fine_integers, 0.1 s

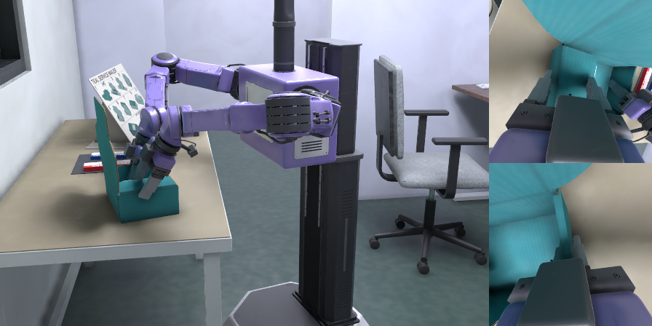R 501 -124 23, 43 -1 -90, 0 -100 1, 13. L 503 94 91, 45 -32 -83, -1 -93 36, 67. Base. Camera 758 1451 585, -35 -88 -31, -93 38 -2
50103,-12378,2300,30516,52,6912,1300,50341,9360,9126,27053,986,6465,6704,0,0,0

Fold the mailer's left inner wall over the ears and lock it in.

50244,-12420,1768,30236,53,7181,613,50385,8794,7854,28217,616,6710,6702,-1,0,0
